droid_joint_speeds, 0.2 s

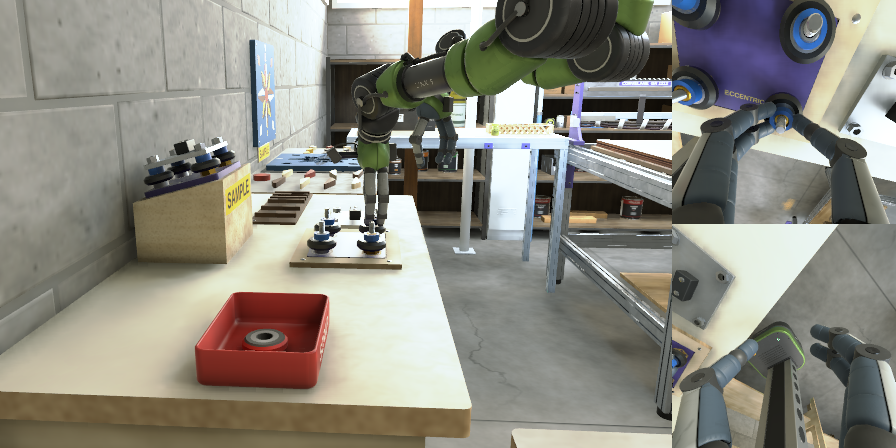R joints 32 3 95 40 -100 91, 451 -374 127, 0 0 -100, -45 -89 0, 58, tips 0 -38 145, 12 37 146, -12 37 147. L joints -36 18 63 21 -48 144, 502 -121 49, -2 3 -100, 47 -88 -3, 16, tips 0 16 144, 12 -17 146, -12 -17 147. Torso joints 829. Base. Camera 176 871 291, 36 -90 -24, -93 -37 0

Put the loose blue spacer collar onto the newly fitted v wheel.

[-0.10, -0.04, 0.01, -0.04, -0.22, -0.97, 0.54, 0.000, 0.000, 0.000, 0.000, 0.000, 0.000, 0.000, 0.000, 0.000, 0.00, 0.00, 0.01, 0.00, 0.00, 0.00, 0.99, 0.000, 0.053, 0.020, 0.000, -0.039, 0.015, 0.000, -0.044, 0.017, 0.000, 0.000, 0.000, 0.00]
